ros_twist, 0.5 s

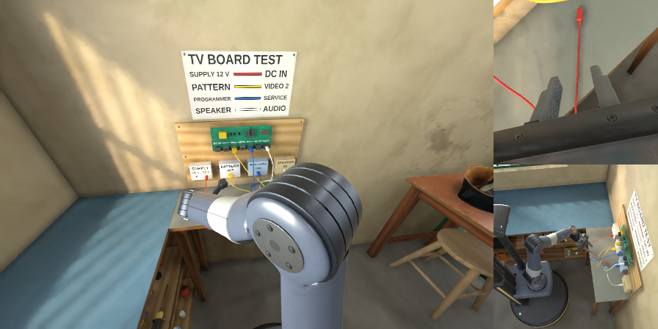R 501 162 871, 61 -35 -71, -50 -86 -1, 40. Base. Head -8 32. Camera 29 142 1358, 84 -12 -53, -14 -99 0

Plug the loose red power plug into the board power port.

twist: {linear: {x: -0.004, y: -0.013, z: -0.013}, angular: {x: 0.01, y: 0.01, z: -0.05}}
gripper: {position: 0.040}
cmd_vel: {linear: {x: 0.000, y: 0.000}, angular: {z: 0.000}}
head: {pan: 0.00, tilt: 0.00}
